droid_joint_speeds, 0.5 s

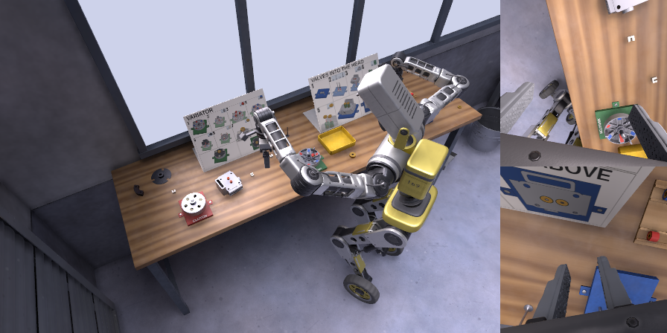R joints 96 109 -82 116 -85 103 13, 254 -490 126, 0 1 -100, -8 -100 -1, 33. L joints 132 46 -113 77 -64 104 -114, 471 308 286, 0 0 -100, 60 -80 0, 110. Torso joints 342. Base. Camera -127 1060 1371, 44 -47 -77, -80 -59 -9

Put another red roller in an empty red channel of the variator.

[-0.15, 0.18, 0.08, -0.79, -0.15, -0.05, -0.39, 0.70, 0.00, 0.00, 0.00, 0.01, 0.00, -0.01, 0.00, 0.00, 0.004, 0.000, 0.000, 0.000]
